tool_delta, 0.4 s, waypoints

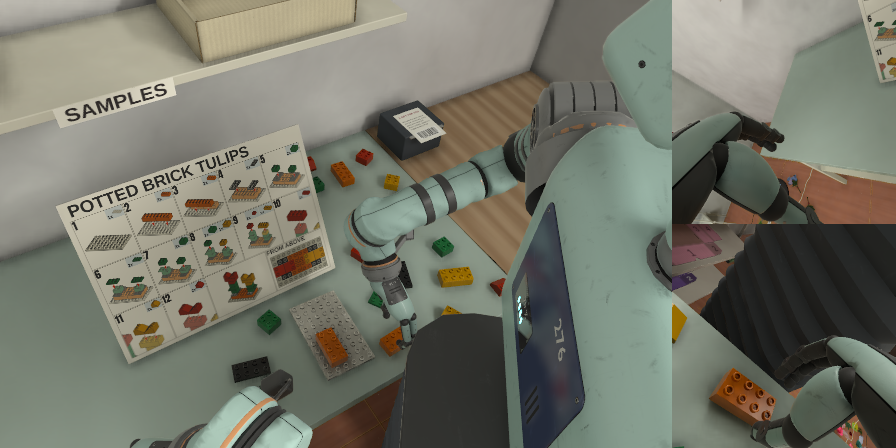R 138 815 480, 0 100 0, 44 0 -90, 45, tips 12 11 104, 20 68 105, 5 68 105. L -138 570 154, 0 100 0, 99 0 -16, 81, tips 13 10 103, 18 -89 104, 3 -90 105. Base. Camera 1630, 3 75 66, 100 -4 0

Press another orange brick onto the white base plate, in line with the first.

R510503507500500483501t500500500i500500500m500500500 L500500500500500500500
